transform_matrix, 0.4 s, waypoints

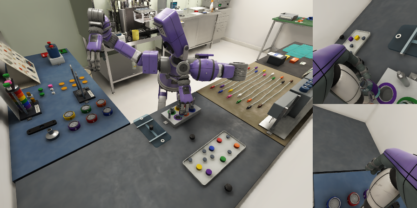R 402 -418 307, 0 0 -100, 100 0 0, 96, tips 15 -12 123, 21 106 124, 4 106 125, -13 107 122. L 491 15 89, 0 1 -100, -97 -22 0, 22, tips 15 -29 124, 24 -66 125, 6 -67 125, -10 -43 56. Base. Camera 1146 -97 672, -77 -3 -64, -5 100 1
right matrix: 0.000 1.000 -0.001 0.402 1.000 0.000 -0.001 -0.418 -0.001 -0.001 -1.000 0.307; gripper: 0.096; thumb: 0.015 -0.012 0.123; index: 0.021 0.106 0.124; middle: 0.004 0.106 0.125; ring: -0.013 0.107 0.122
left matrix: 0.224 -0.975 -0.002 0.491 -0.975 -0.224 0.007 0.015 -0.007 0.000 -1.000 0.089; gripper: 0.022; thumb: 0.015 -0.029 0.124; index: 0.024 -0.066 0.125; middle: 0.006 -0.067 0.125; ring: -0.010 -0.043 0.056
base: 0.000 0.000 0.000

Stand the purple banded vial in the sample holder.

right matrix: 0.001 1.000 0.000 0.402 1.000 -0.001 0.000 -0.418 0.000 0.000 -1.000 0.307
left matrix: 0.222 -0.975 0.001 0.490 -0.975 -0.222 -0.007 0.000 0.007 0.001 -1.000 0.081; gripper: 0.008; thumb: 0.017 -0.046 0.119; index: 0.023 -0.058 0.122; middle: 0.006 -0.060 0.122; ring: -0.010 -0.042 0.056
